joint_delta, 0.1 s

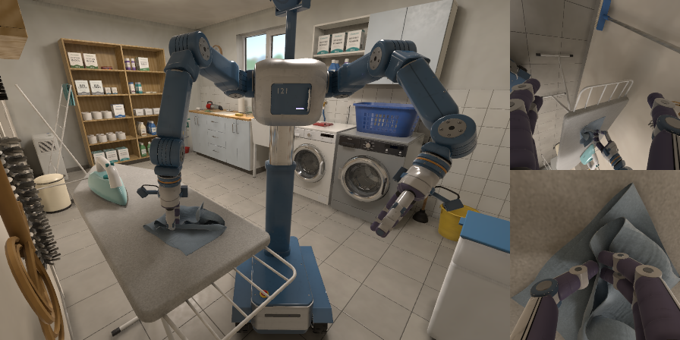R joints 113 19 79 156 39 -12, 560 -384 904, -11 -11 -99, -96 -24 13, 0, tips 0 -4 143, 12 12 148, -12 12 148. L joints 108 4 54 46 -52 110, 730 128 1011, 20 -57 -79, 75 -43 50, 126, tips 0 75 145, 12 -74 147, -12 -74 147. Torso joints 838. Camera 1152 -136 1296, -94 -1 -34, -1 100 0

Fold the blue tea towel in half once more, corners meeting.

R549493565431464591500t500504498i500498499m500497499 L502501503501501498500
